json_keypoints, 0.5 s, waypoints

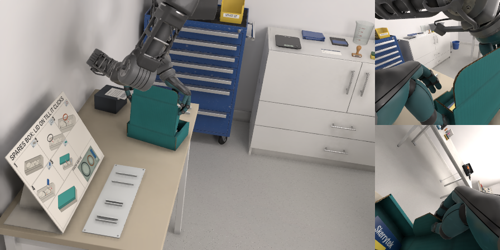R 2 100 163, 15 34 -93, -92 39 0, 0, tips 15 41 123, 20 53 125, 7 53 124, -10 43 56. L 144 -31 166, -36 33 -88, 80 60 -10, 54, tips 13 -9 124, 24 -78 126, 7 -78 125, -10 -40 66. Base. Camera 351 1560 1017, -22 -83 -52, -97 21 9
{"right": {"points": [-16.1, 58.9, 273.9, 11.0, 95.9, 162.6, -7.4, 103.8, 162.5], "thumb": [15.0, 41.2, 123.2], "index": [20.0, 53.4, 125.0], "middle": [6.6, 53.1, 124.4], "ring": [-9.9, 43.2, 55.7]}, "left": {"points": [186.2, -70.6, 271.3, 172.9, -9.4, 162.5, 114.3, -53.2, 169.9], "thumb": [12.7, -9.1, 124.3], "index": [23.6, -77.6, 125.7], "middle": [6.7, -77.6, 125.4], "ring": [-9.8, -40.4, 65.6]}, "base": [0.0, 0.0, 0.000]}

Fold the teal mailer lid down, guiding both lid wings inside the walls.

{"right": {"points": [-16.5, 59.0, 273.9, 11.6, 95.8, 162.7, -7.5, 103.8, 162.4], "thumb": [19.1, 67.1, 110.2], "index": [20.5, 38.0, 118.2], "middle": [5.3, 41.3, 117.7], "ring": [-9.9, 42.7, 56.1]}, "left": {"points": [195.3, -65.7, 269.9, 165.5, -10.4, 162.7, 122.9, -57.8, 169.3], "thumb": [19.5, -18.4, 124.1], "index": [23.6, -77.8, 125.7], "middle": [6.7, -77.8, 125.4], "ring": [-9.8, -40.4, 65.7]}, "base": [0.0, -0.1, 0.000]}
